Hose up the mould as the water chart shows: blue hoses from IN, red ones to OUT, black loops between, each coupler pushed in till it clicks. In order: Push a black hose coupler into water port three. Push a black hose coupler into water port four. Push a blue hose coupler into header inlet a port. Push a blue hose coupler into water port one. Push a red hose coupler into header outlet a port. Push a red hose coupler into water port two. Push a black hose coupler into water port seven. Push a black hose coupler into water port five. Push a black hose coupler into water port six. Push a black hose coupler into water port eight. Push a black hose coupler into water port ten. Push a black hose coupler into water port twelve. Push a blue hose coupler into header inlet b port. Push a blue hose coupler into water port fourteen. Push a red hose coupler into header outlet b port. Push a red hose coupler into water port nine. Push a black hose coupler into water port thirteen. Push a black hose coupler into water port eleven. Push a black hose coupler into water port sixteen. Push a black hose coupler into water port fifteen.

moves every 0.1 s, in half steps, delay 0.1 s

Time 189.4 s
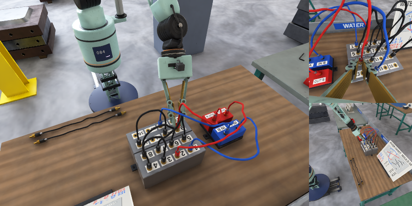C548 R518642359506580440400501492014e466483467

hold
R498508500
R498510500
R498514498
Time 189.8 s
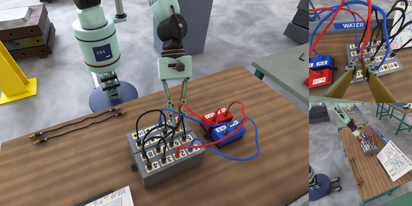C548 R518642359506579439400501492014e467483467

R500514498
R500510500
hold
hold
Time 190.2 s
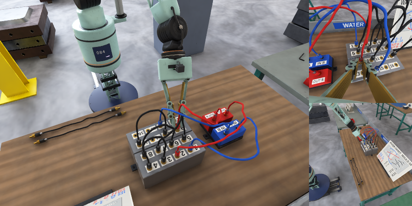C548 R518643359506579439400501492014e467484467

R498504498
R498502498502500500512
hold
R500500500
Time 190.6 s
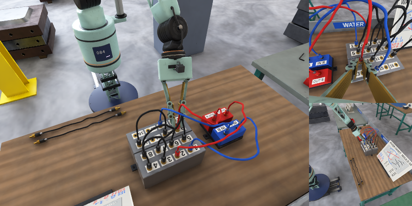C548 R518643358506580440400501492016e467484467

hold
R500496500
R500482494
R503464488
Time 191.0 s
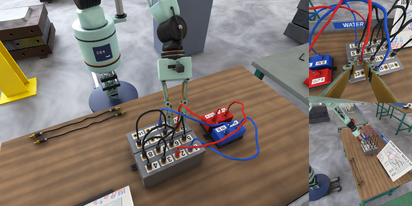C548 R517643358506580440400501492026e466483467

R503454480500502502500
R502460476
R501476484
R500492494
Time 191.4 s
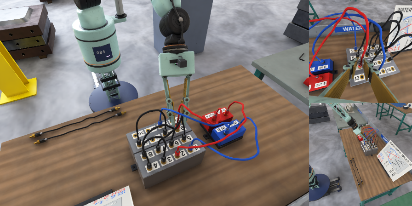C548 R518634354504580440400500493026e464481468

hold
hold
hold
R500500500500500500474
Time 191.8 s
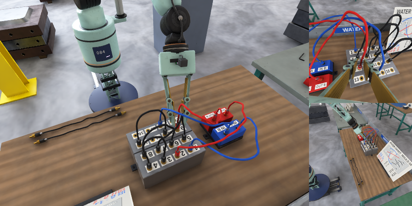C548 R518634354504580440400500493026e464481468

hold
hold
hold
hold
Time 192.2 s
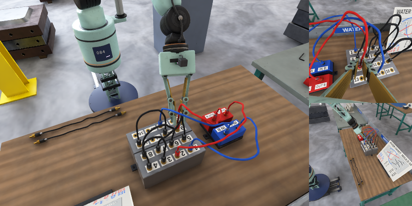C548 R518634354504580440400500493007e464481468

hold
hold
R500508498
R500516498
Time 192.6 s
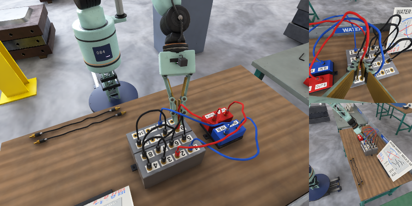C548 R518634354504580440400500493004e464481468

R500524500
R500530500
R500534500
R500534500
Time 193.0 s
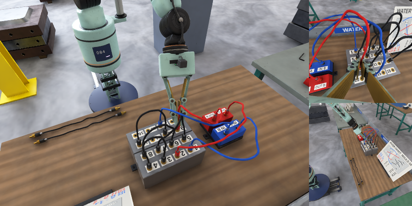C548 R518636354505579439400500493004e465482468

hold
hold
R498522496
R498512496
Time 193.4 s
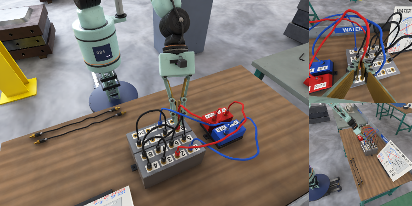C548 R518636354504579439400500493004e465482468

R500510496
R500510496
hold
hold
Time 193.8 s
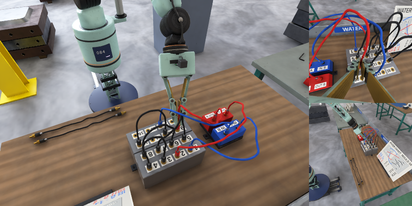C548 R518636354504580440400500493004e465482468

R500506496500500500520
R500504498
R499502508
R499500520
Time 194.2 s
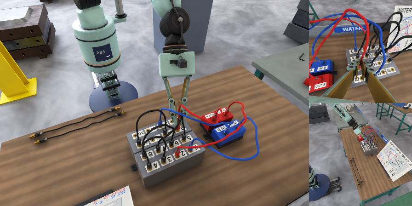C548 R518636355504580440400500493022e465481468

R497492544
R491492562502502500504
R483494565504506500500
R472498556508512503500
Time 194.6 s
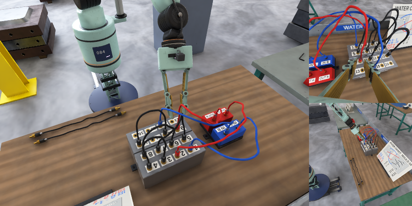C548 R517634364504580440400501494030e465477472

R457506541514518503500
R446510526520524501500
R437512517524530500500
R433514515524534498500
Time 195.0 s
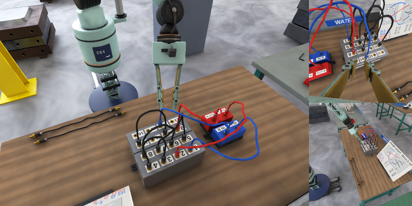C548 R505636373495586449401501511030e461473475

R423516516526538496500
R412518518531542494500
R404520519533546490500
R400522521535548487500
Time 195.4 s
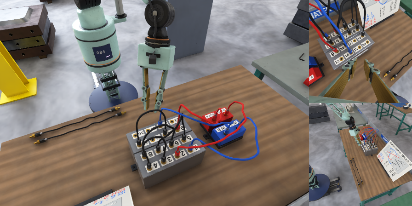C548 R487639376488594469409501540030e453473469

R402522517538544481500
R409524513540536477500
R415526508540528473500
R424528502540522469500
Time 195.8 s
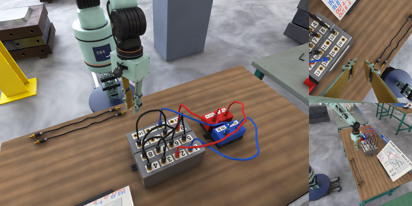C548 R468644380498600497423500564030e436475457

R426528499541518465500
R430530499541516461500
R430532499539518459500
R430534501539522455500
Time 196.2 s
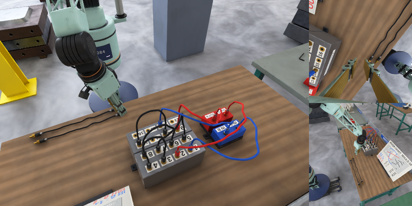C548 R453651380524594523432499573030e415486440

R430536503538526451500
R434538503534530448500
R439538506532532450500
R453534513525528456500
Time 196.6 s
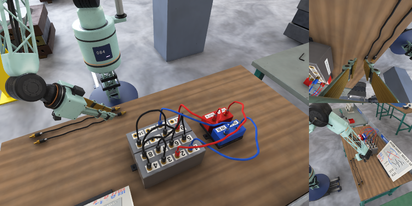C548 R439659381558573536448499585030e390505424

R468530522517524463500
R488520531510516477500
R500514532505508488500
R506506525
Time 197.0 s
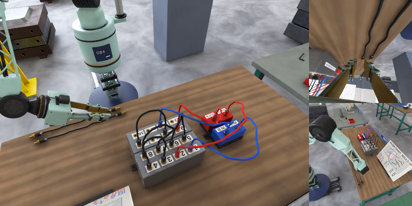C548 R435663387575558534459500591030e377514420

R503504516
R502502506
hold
R500500500
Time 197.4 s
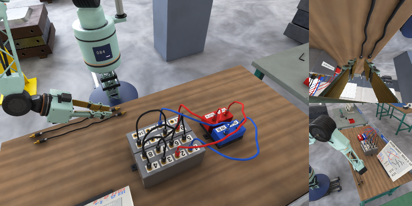C548 R436664389575557534459500591030e377513420

hold
R502500502
R510506505
R519510509
R531520514500498500500
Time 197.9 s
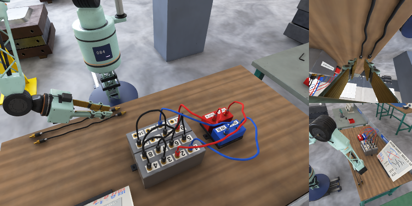C548 R437665390575557534459500591030e379514419

R537526517
R535530517
R527526514
R518520507500500500500
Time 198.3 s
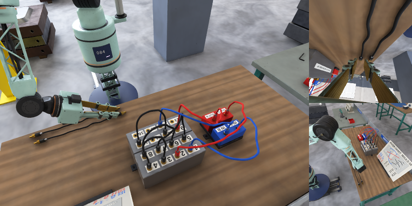C548 R444670394574557535458500591030e384517417

R510512505
hold
hold
hold
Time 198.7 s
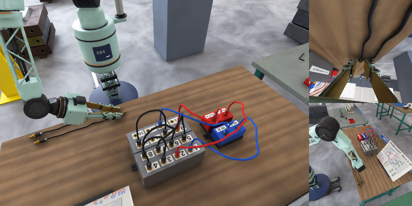C548 R446672394574557535457500591030e385518417

R500500500500500500470
hold
hold
hold
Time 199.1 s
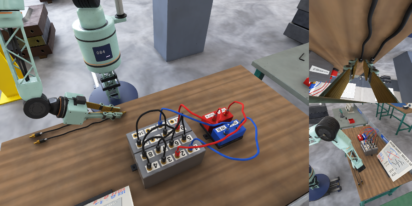C548 R446672394574557535458500591019e385518417

hold
hold
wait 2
R500492498
R504480494498500504500
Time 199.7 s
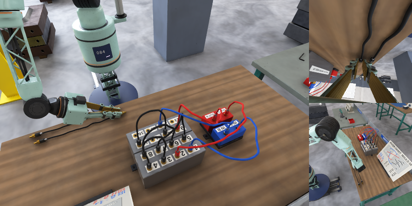C548 R446672394574557535458500591016e385518417

R519464487493500514500
R537454483488498527500
R560448480483496541500
R576446480478498549500
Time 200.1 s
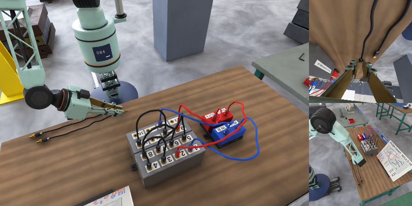C548 R452665391567568532457500590016e391508422

R584446480476498552500
R584450480476498550500
R586450478477496546500
R592450477477494544500
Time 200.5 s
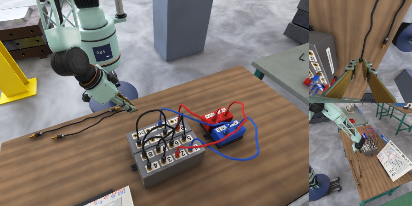C548 R471652387535592519456498590016e422484444

R598446475477492542500
R602446473477490538500
R600448473477490538500
R598452471475494540500
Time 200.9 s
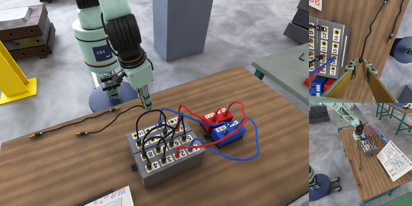C548 R492641382506600506450498587016e445480456

R593460467473498544500
R583470460470502550500
R572482455470508552500
R560492454470510550500
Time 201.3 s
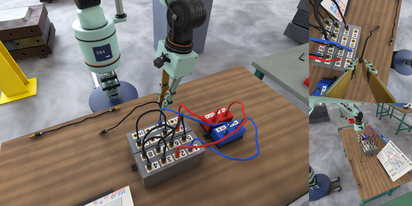C548 R508634375478597491452497587016e463486461

R547500457473510546500
R537510467477508538500
R526516476482506529500
R513518487489502517500
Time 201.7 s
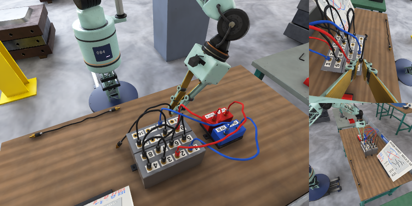C548 R517634367450585481460497591016e485507460

R504516494
R500508500498498502500
hold
R500500500
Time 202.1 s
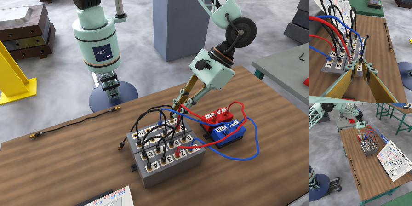C548 R518636366446581478460498592016e490514460

hold
hold
hold
R500506502498498500500
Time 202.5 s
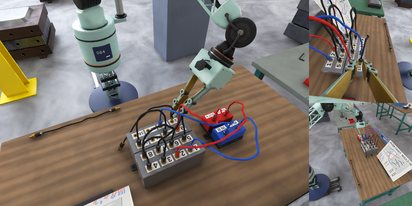C548 R518637366446581478460498592016e490515460

R500512502496498500500
R500514500496498500500
R500514500
R500514500
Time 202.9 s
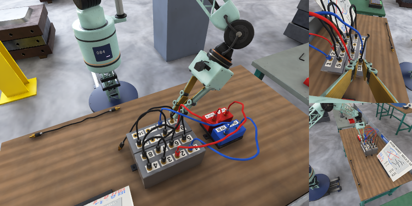C548 R518639366446581476459500591016e491515460

R500514500
R500514500
R500518500
R500520500
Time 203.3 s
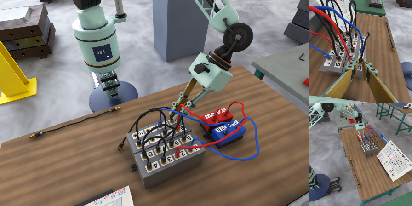C548 R518642366446580475459500591016e491516460

R500520500
R498524500
R498526500
R498520500
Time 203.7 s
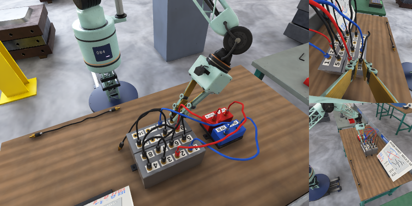C548 R518643366445580475459501591016e492517460

hold
R498508500
R498500500
hold
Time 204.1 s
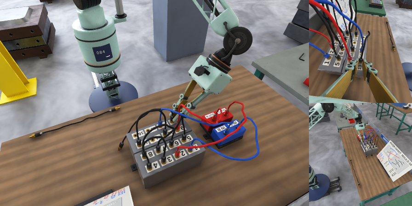C548 R518643366446580475459501591016e492517460

hold
R500500500500500500510
hold
hold
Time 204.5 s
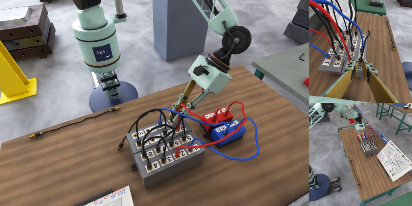C548 R518643366447581475458501591027e491516460

hold
R506498502
R514498507
R521496512502494498500
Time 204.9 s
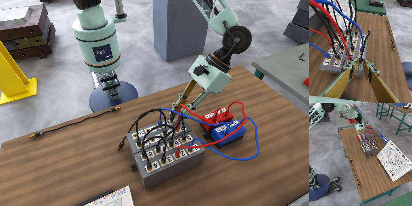C548 R520643367447581475459501591026e492517460

R521496518504486494500
R510492523509474487503
R492492523513460481500
R476490520520450475500
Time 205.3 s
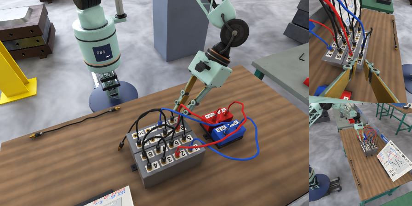C548 R522642371457586471442499581027e488505465

R466492520526448476500
R463492517528450478500
R465492515528452480500
R463492513527456484500
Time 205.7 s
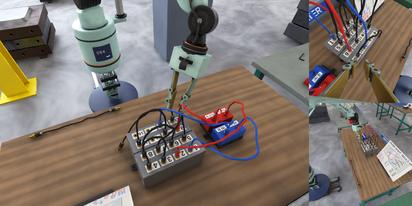C548 R515641375481595474415497553029e471487467

R463496509525458490500
R460498503523458494500
R452498498520454495500
R444498494518452497500
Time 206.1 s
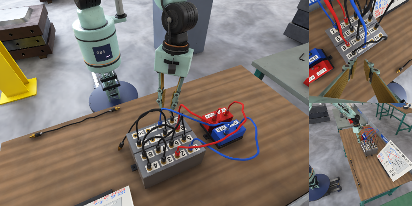C548 R506640376492598484403495522029e460482464

R438498491514450499500
R435500487514448501500
R433500487514446503500
R431502485512444505500
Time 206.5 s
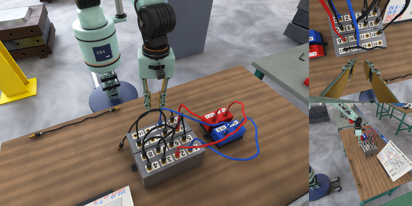C548 R492640373496600492402495482029e450480459

R429500487512442507500
R427498485512438507500
R425502482509436509500
R427504481505434508500
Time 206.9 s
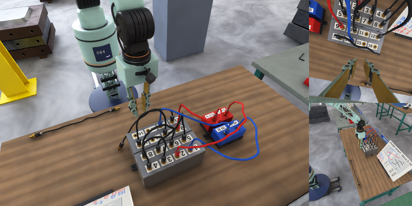C548 R476640370494600497421494439029e441480454

R436506477500436504500
R446506472494440500500
R458508469490446493500
R470510470489452489500
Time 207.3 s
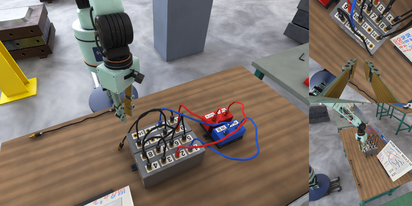C548 R464641364498600492456492411029e433479452

R472510470491456487500
R476508472493458487500
R476508474495460486500
R478508476495462486500
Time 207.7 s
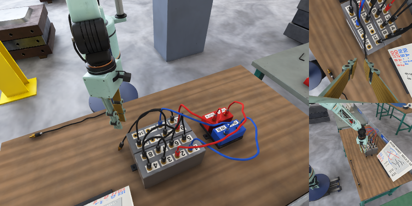C548 R459644358510599489486491401029e425479449

R476508474495464486500
R482514475497466486500
R490522477499472488500
R499528480501480492500
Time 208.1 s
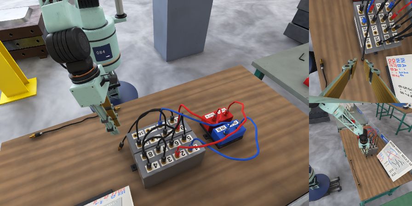C548 R455647353522597491510489401029e417483443

R507532482500488494500
R509530487
R509522491
R506510496498500500500
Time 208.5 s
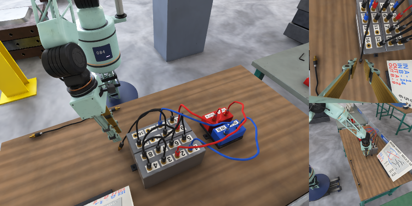C548 R457652350524597494515490402029e417489438

hold
hold
hold
R500510500498498502500
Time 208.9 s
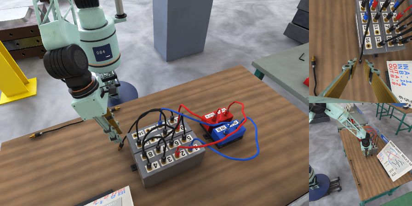C548 R457653350524597493515489402029e418489438

R502522498498498506500
R502536496495496508500
R502544494495496510500
R500544494495498508500
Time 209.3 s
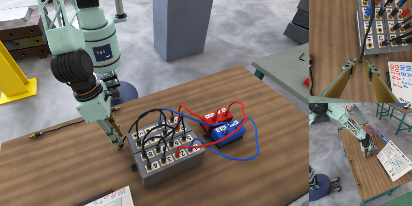C548 R457660349520598491518487402029e421493436

R502540496496498506500
R500528498
R500514498
R498506498
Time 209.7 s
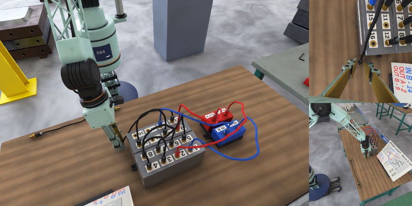C548 R458666348518598490520486403029e423496434

R500502500
R500500500500500500470
R500500500
hold
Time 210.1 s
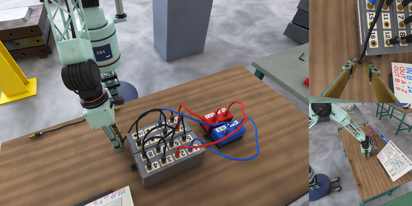C548 R458666348518598490520486403024e423496434

hold
hold
hold
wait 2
R498492504
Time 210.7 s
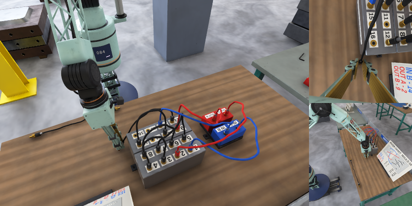C548 R458666348518598490520486403016e423496434

R495482508500502498500
R495466520503510492500
R499458534505518486500
R508450549508526479500
